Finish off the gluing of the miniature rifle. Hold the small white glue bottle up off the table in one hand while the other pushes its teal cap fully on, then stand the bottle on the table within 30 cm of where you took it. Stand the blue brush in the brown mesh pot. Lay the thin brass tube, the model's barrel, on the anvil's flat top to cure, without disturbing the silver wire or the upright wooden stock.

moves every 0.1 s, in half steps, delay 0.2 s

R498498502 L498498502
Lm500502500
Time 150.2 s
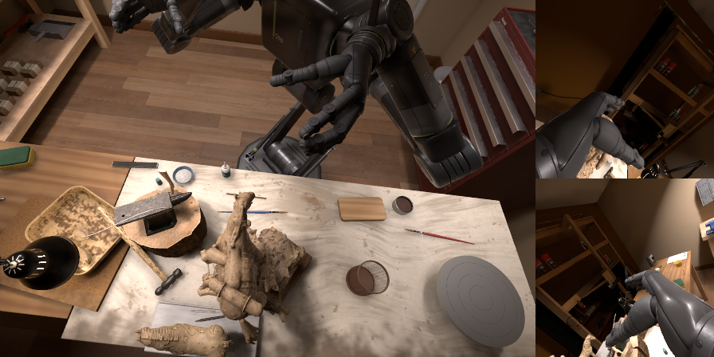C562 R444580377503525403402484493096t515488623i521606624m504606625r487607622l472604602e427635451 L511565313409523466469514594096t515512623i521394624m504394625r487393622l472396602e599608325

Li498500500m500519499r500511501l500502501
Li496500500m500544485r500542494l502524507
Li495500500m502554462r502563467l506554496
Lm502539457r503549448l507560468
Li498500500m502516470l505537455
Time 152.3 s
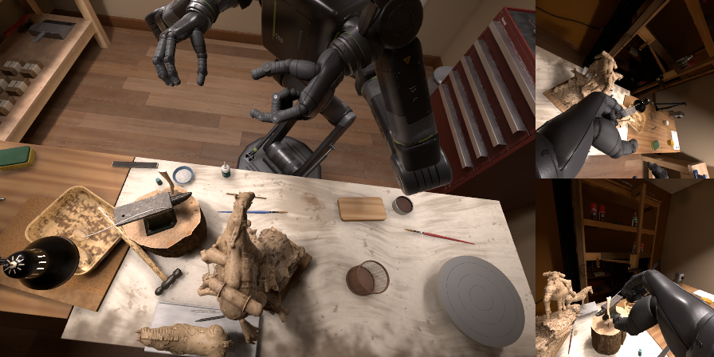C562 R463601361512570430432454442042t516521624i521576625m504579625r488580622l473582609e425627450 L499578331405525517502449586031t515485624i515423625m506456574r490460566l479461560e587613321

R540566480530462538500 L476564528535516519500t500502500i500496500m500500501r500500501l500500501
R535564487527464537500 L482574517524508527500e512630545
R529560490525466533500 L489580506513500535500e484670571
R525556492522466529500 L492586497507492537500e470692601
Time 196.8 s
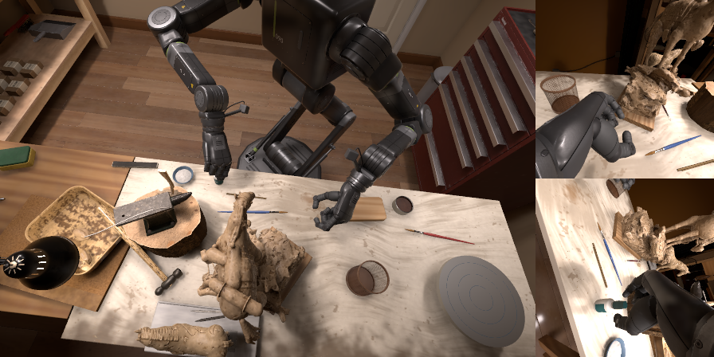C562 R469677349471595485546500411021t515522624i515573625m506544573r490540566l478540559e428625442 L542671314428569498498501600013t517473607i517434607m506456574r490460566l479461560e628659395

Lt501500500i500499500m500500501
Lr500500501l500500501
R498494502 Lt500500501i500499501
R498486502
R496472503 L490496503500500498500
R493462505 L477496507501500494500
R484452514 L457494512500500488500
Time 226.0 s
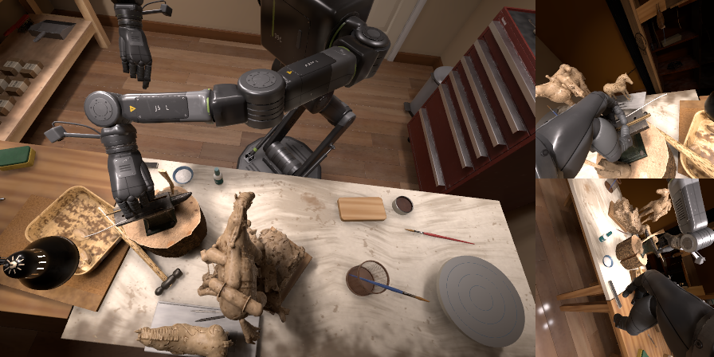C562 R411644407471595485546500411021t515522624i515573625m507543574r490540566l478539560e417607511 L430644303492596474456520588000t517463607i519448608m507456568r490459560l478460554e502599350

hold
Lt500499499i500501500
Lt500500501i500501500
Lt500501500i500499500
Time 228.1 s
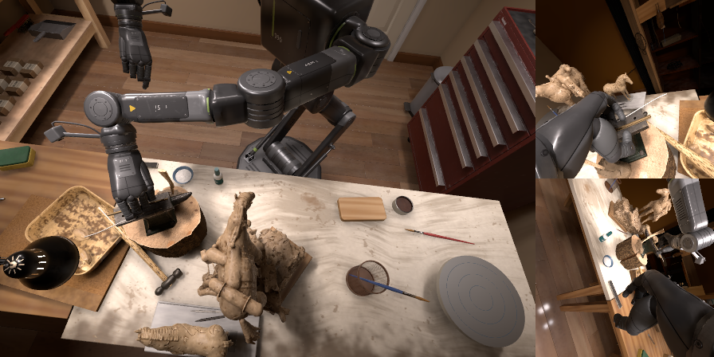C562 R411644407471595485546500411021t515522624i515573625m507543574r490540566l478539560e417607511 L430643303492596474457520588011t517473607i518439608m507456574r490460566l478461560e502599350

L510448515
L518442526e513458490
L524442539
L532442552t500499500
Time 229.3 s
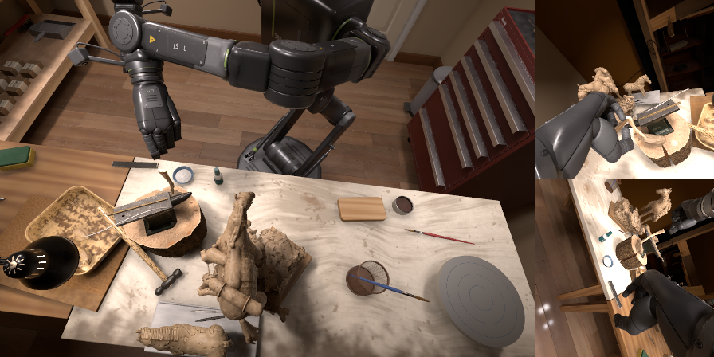C562 R411644407471595485546500411021t515522624i515573625m507543574r490540566l478539560e417607511 L447620328491596473457521588005t517468606i518439608m507456574r490460566l478461560e515577343

L518500514e507484503
L509500505
hold
hold
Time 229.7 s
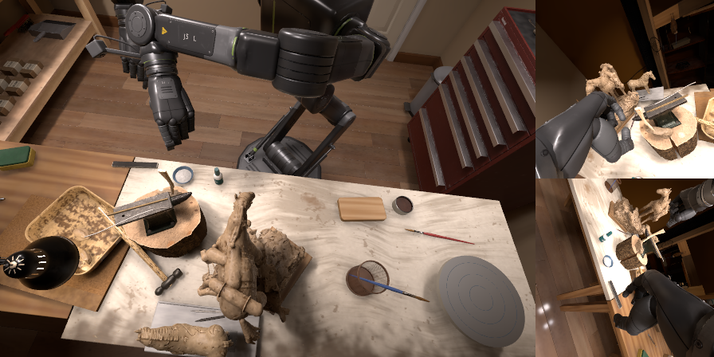C562 R411644407471595485546500411021t515522624i515573625m507543574r490540566l478539560e417607511 L452620333492596474457520588005t517468606i518439608m507456574r490460566l478461560e518571343

L504498499
hold
hold
hold
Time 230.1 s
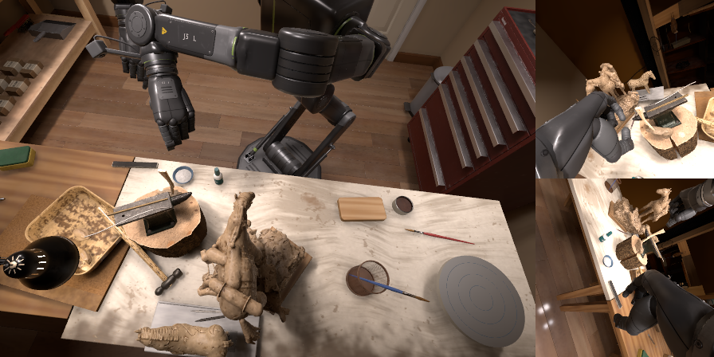C562 R411644407471595485546500411021t515522624i515573625m507543574r490540566l478539560e417607511 L452620333492596474457520588005t517468606i518439608m507456574r490460566l478461560e518571343

hold
hold
hold
hold
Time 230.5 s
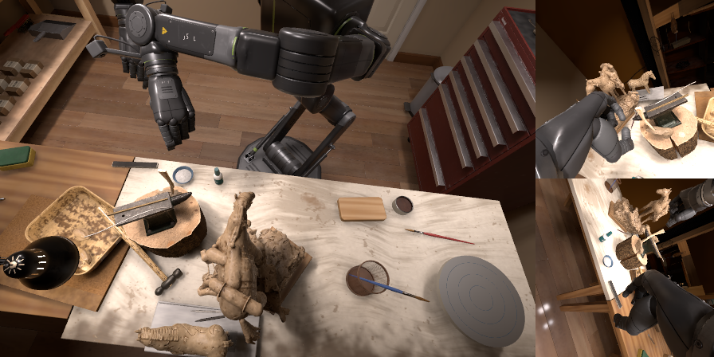C562 R411644407471595485546500411021t515522624i515573625m507543574r490540566l478539560e417607511 L452620333492596474456520588005t517468606i518439608m507456574r490460566l478461560e518571343

done
